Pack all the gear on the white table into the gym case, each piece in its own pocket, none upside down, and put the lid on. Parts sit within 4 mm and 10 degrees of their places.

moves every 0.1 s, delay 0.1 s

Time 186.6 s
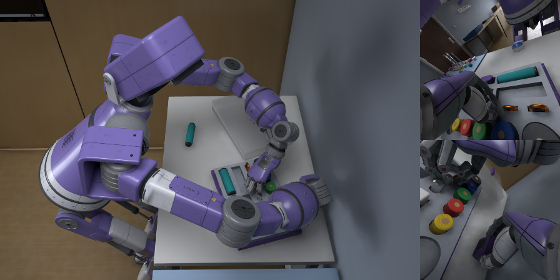C549 R579775426526597501496500600047t515514624i524576625m506578625r490540560e512704364 L535773437499600495570504572023t515473624i524435625m506434625r490460564e512713512

R487474500500498500500 L488477513499505499500e498486518
R476469499500496500500 L479477525497510499500t500503500i500496500m500496500e492488530
R464471499500495500500r500501498e487475473 L471483535497513499500t500509500i500491500m500491500
R457480499500495501500e484479472 L466491539497514499500t500509500i500491500m500491500
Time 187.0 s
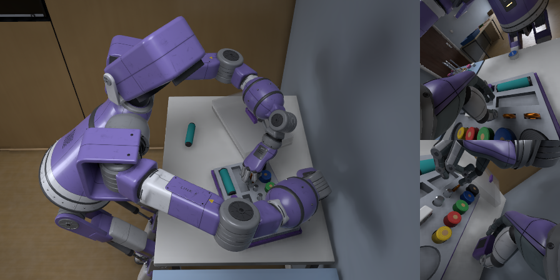C549 R573765425526596502494500600047t515515624i524576625m506578625r490541557e510696357 L530763442500600493575504566024t515473624i524433625m507433625r490459566e511708519

R453485499501494501500e484483475 L464496542496516498500
R451491499500493501500e483487477 L464498542496516498500
R451493499500493500500e483489479 L464499542497516499500
R450498498500493501500e482493479 L464501543497516499500
